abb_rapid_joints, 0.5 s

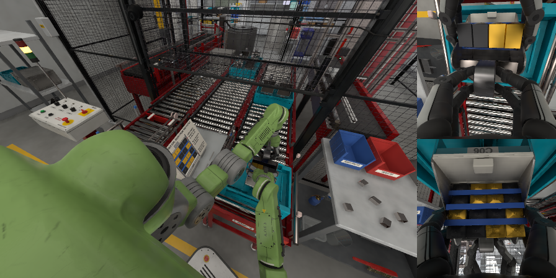R joints -39 8 6 100 142 78 87, 576 119 242, 72 26 -64, -34 94 0, 123, tips 19 -72 146, 18 67 147, -18 67 147, -18 -71 146. L joints -2 30 44 35 135 140 60, 646 144 292, 0 -14 -99, -33 94 -13, 28, tips 19 21 146, 18 -23 146, -18 -23 147, -18 21 146. Torso joints 845. Base. Head 43 46. Camera 101 57 893, 50 47 -72, 68 -73 0
T_ROB_R: MoveAbsJ [-39.2,8.3,6.4,99.8,141.5,78.3,86.8], vmax, fine, tool0;
T_ROB_R: g_MoveTo 122.7;
T_ROB_R: Set_thumb [18.6,-72.1,146.3];
T_ROB_R: Set_index [18.4,66.6,147.0];
T_ROB_R: Set_middle [-18.4,66.5,147.1];
T_ROB_R: Set_ring [-18.4,-71.0,145.9];
T_ROB_L: MoveAbsJ [-2.2,30.4,44.4,34.9,134.6,139.6,60.4], vmax, fine, tool0;
T_ROB_L: g_MoveTo 27.9;
T_ROB_L: Set_thumb [18.6,20.6,145.7];
T_ROB_L: Set_index [18.4,-23.3,146.2];
T_ROB_L: Set_middle [-18.4,-22.8,146.7];
T_ROB_L: Set_ring [-18.4,21.1,146.2];
Set_torso [845.2];
Set_base [0.0,0.0,0.0];
Set_head [43.0,45.8];

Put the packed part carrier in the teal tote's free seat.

T_ROB_R: MoveAbsJ [-29.8,4.4,7.2,103.3,149.7,75.6,79.1], vmax, fine, tool0;
T_ROB_R: g_MoveTo 107.7;
T_ROB_R: Set_thumb [18.4,-50.3,151.1];
T_ROB_R: Set_index [18.4,20.5,148.0];
T_ROB_R: Set_middle [-18.4,20.5,148.1];
T_ROB_R: Set_ring [-18.4,-21.5,148.8];
T_ROB_L: MoveAbsJ [-8.3,39.7,33.6,34.6,139.0,133.3,70.5], vmax, fine, tool0;
T_ROB_L: g_MoveTo 13.2;
T_ROB_L: Set_thumb [18.6,-2.3,135.0];
T_ROB_L: Set_index [18.4,11.9,128.6];
T_ROB_L: Set_middle [-18.4,13.7,127.8];
T_ROB_L: Set_ring [-18.4,-11.7,129.5];
Set_torso [846.4];
Set_base [-0.2,0.2,0.0];
